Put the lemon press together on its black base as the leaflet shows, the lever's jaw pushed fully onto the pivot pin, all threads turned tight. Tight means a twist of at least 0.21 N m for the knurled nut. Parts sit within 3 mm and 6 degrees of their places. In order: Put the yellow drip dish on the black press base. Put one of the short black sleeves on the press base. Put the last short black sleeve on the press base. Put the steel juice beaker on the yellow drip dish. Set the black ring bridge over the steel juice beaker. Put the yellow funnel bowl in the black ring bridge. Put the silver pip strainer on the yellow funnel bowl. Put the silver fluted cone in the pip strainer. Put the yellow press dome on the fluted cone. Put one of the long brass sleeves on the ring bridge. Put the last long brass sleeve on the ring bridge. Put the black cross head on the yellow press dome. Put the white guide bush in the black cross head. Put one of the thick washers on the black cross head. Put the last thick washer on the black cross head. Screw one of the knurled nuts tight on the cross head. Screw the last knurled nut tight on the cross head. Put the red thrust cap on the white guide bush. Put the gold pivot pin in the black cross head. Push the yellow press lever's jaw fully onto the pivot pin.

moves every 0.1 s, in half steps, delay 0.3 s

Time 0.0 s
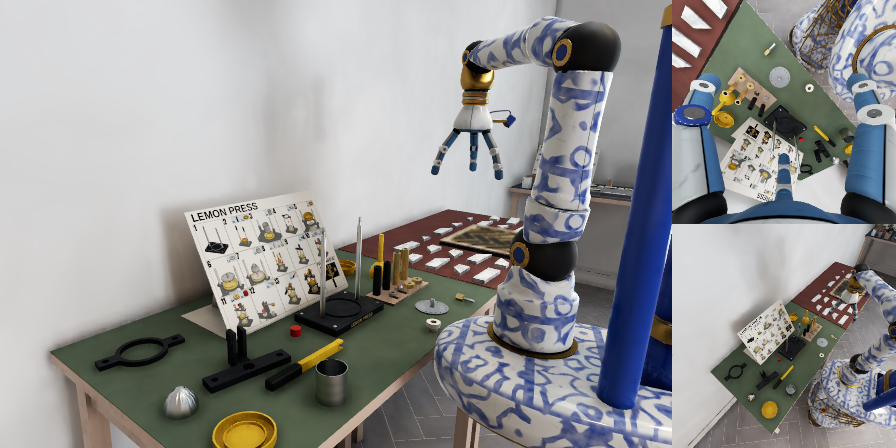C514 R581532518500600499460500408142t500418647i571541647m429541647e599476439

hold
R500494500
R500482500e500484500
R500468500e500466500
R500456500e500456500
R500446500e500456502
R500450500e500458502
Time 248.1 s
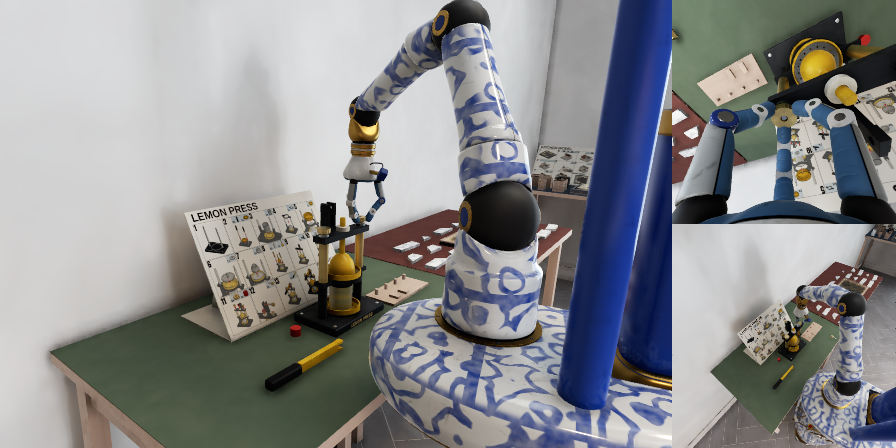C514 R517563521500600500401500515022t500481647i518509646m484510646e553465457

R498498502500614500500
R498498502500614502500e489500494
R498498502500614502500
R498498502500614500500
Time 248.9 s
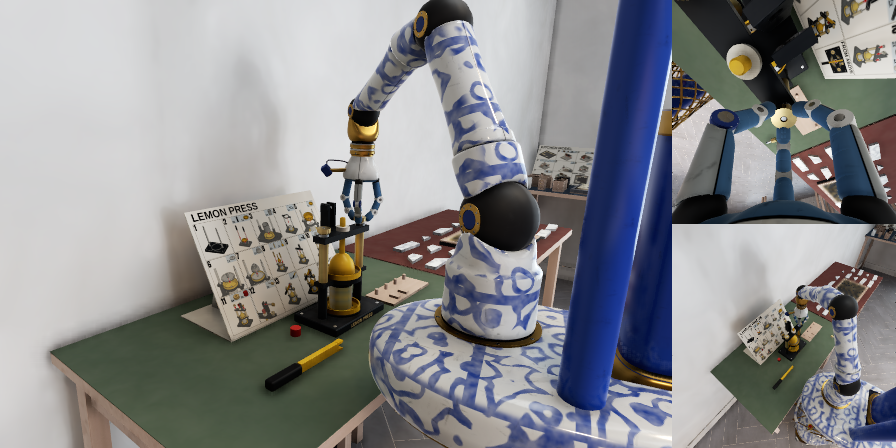C514 R517563521500600500530500595022t500481646i516509646m482509647e545464453

R500498500500614500500
R500498500500614500500
R500498500500614500500
R500498500500614500500
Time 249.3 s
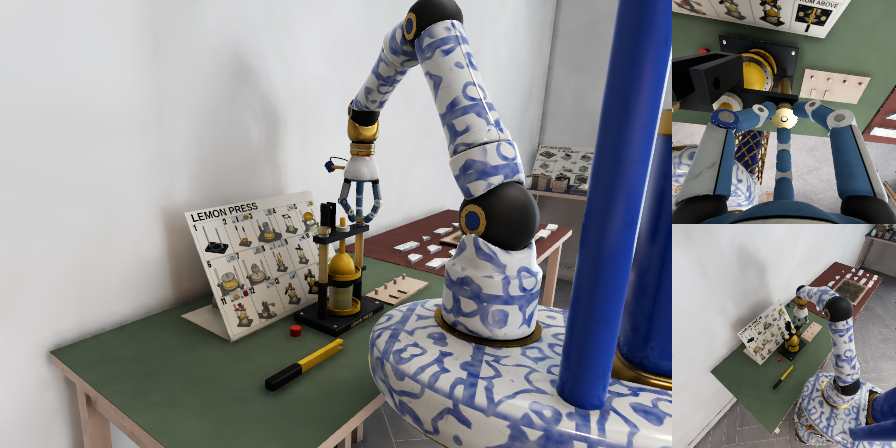C514 R517563521500600500592500540022t500481646i517510646m483510647e540464452

R498498500500612500500e487502494
R498498498500594500500
R500498498500570500500
R498498498500540500500m517488490
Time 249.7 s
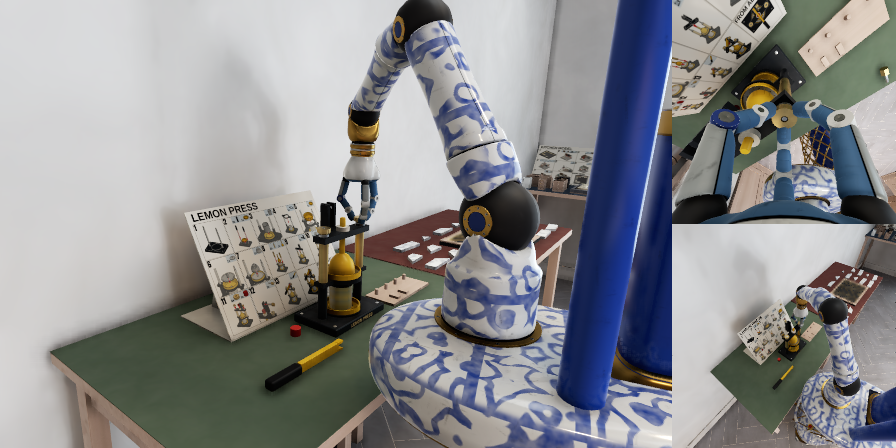C514 R517563522500600500590500456022t500482646i517510647m483510647e536465450

hold
hold
hold
Rt500506497i491496496m509494495
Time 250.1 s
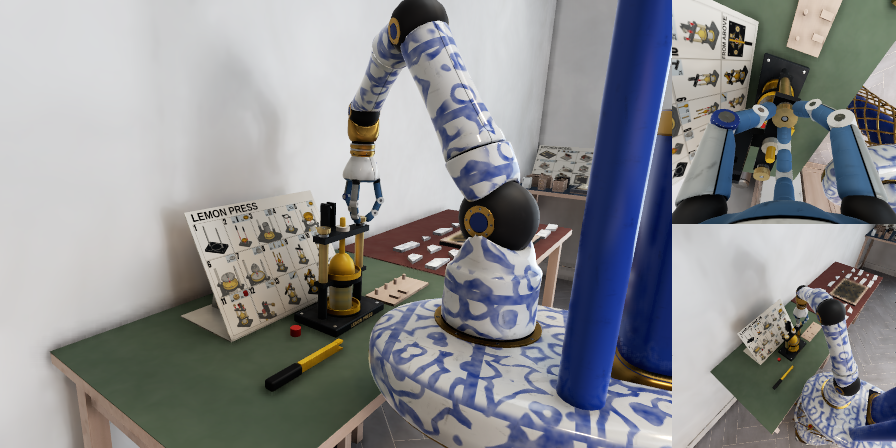C514 R517563522500600500562500422022t500481646i517510647m483510646e534465449

R498498500500494500500t500499500i499500500m501500500
R498498500500482500500i501500500m499500500
R500498500500464500500t500499500i501501500m498500500
R500500498500440500500t500498500i501500500m498501500
R500500498500416500500t500497500i502501500m498502500
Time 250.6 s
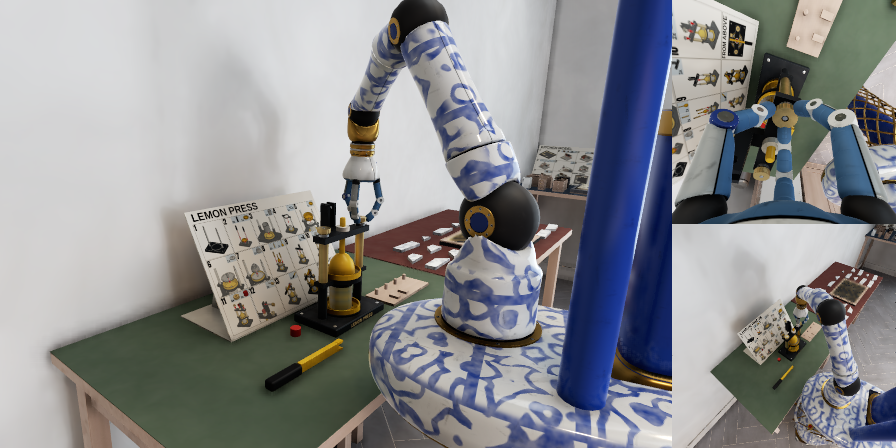C514 R517563522500600500565500424025t500480647i519511647m482511647e534465449

R500500500500400500500t500496500i503501499m497502500
R500500502500392500500
R500498500500388500500
R500498500500388500500
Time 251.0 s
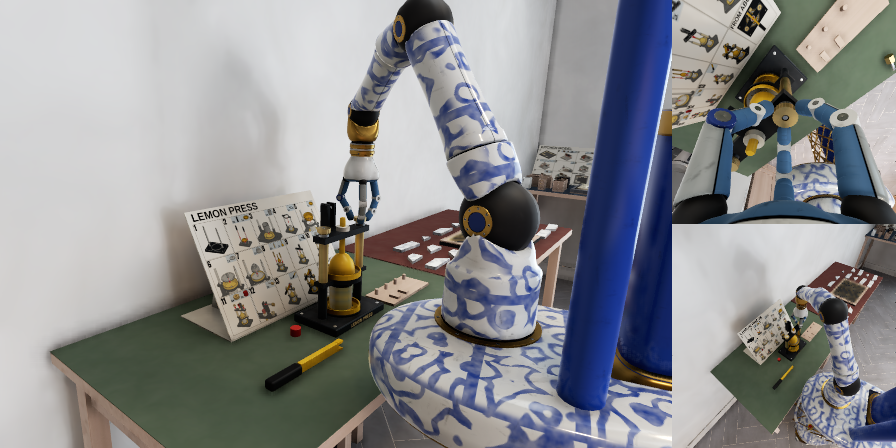C514 R517562521500600500594500465030t500477647i521512647m480512647e536465450

R502500500502388500500
R500500500502388500500i499500500
R500500500500388500500
R500500500500386500500e525500512
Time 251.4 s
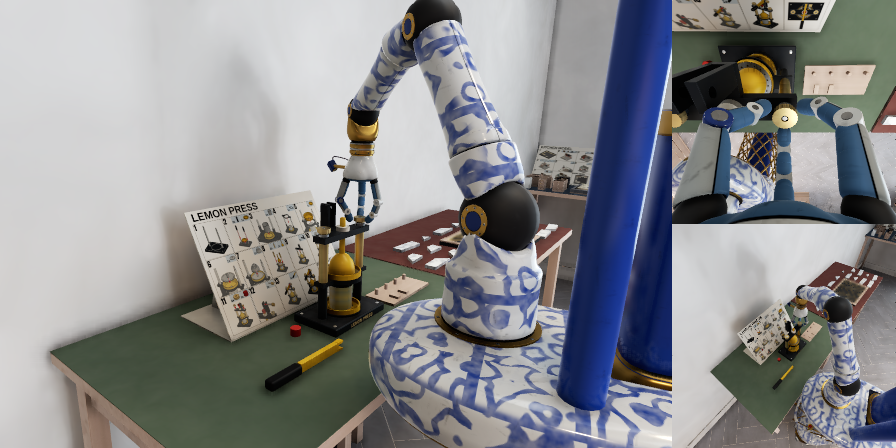C514 R517562521500600500589500546034t500475647i523512646m478513647e540464451

R500500500500386500500
R502498500500388500500
R500498500500388498500
R500500500500388498500
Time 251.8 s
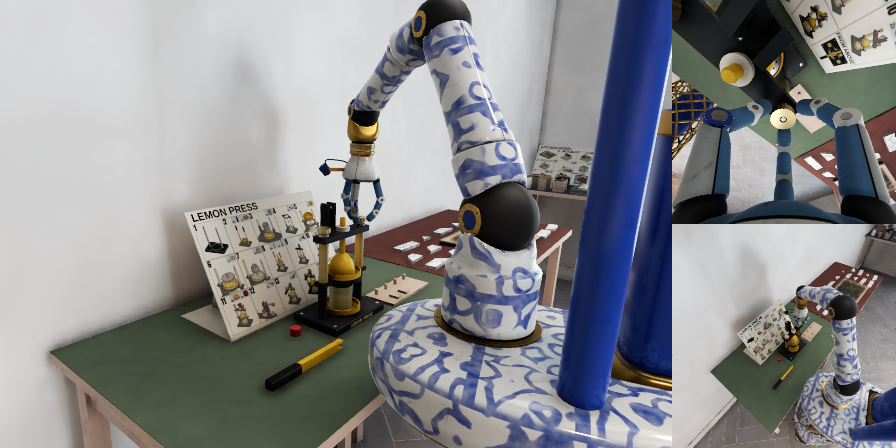C514 R517563522500600500523500597034t500475647i522512646m478513647e544464453

R500500500500388500500
R500500500500388500500
R500500500500388500500
R500500500500386500500e525504512
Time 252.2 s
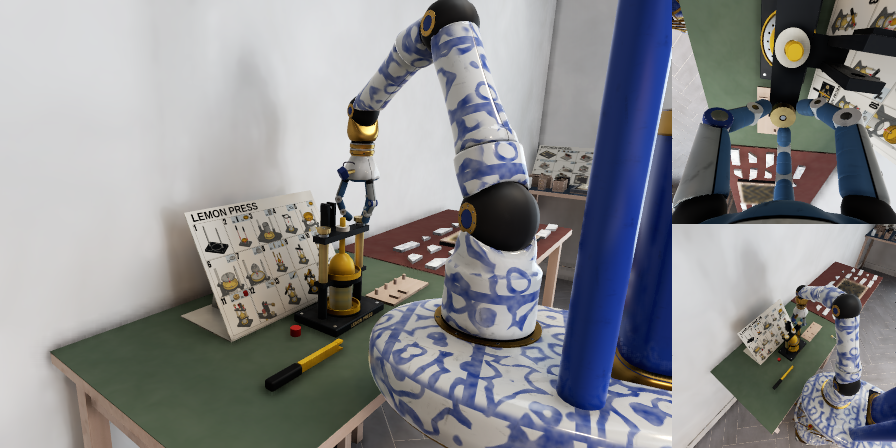C514 R517562521500600500442500582034t500475647i522512646m478513647e548464455

R500500500500388500500
R500500500500388500500
R500500500500388500500
R500500500502388500500
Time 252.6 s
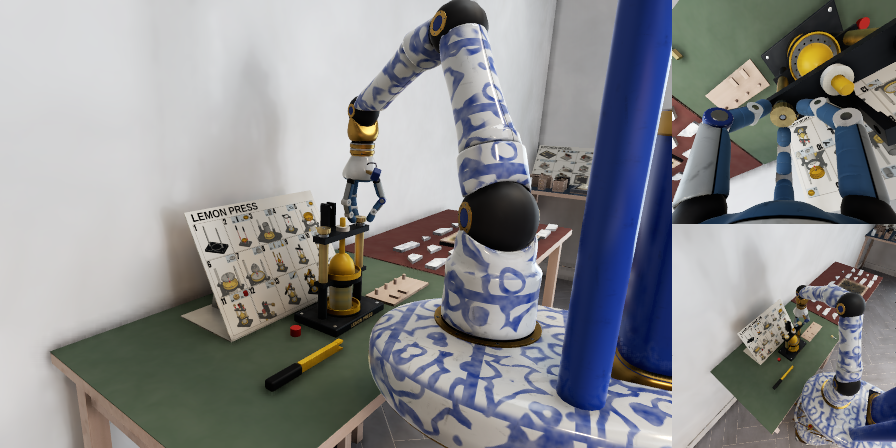C514 R517562521500600500401500510034t500475647i522512646m478513647e552465457

R500500498502388500500
R500500498500388498500
R500500500500388498500e528510516
R500500500500390500500
